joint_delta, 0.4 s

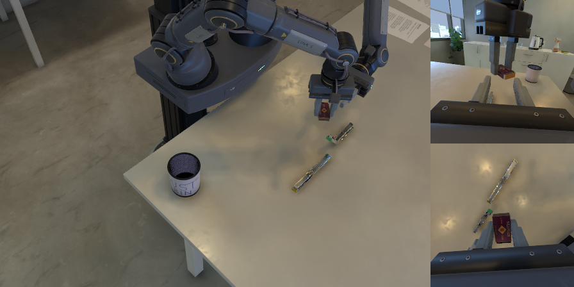R joints -14 44 17 89 -33 63 97, 478 -25 957, 0 0 -100, -76 -65 0, 31. L joints 35 58 28 102 54 56 33, 470 42 952, 8 -100 -4, -100 -8 0, 43. Torso joints 522. Base. Camera 864 -846 1923, -43 43 -79, 71 70 0

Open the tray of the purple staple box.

R446489418503559474795499 L489507505501509485495500 B500500500
